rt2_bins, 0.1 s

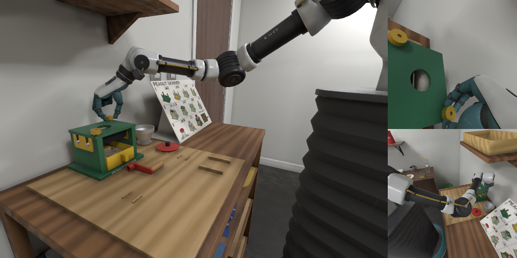R 468 -641 152, -3 -24 -97, 99 -13 0, 18, tips 14 32 124, 25 64 125, 6 65 125, -9 40 60, -21 40 54. Base. Camera 572 45 303, -53 -79 -29, -83 55 2

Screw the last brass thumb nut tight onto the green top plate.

0 128 128 128 127 128 91 247 128 128 128 128 128 128 128 128 128 127 128 127 128 129 127 128 128 128
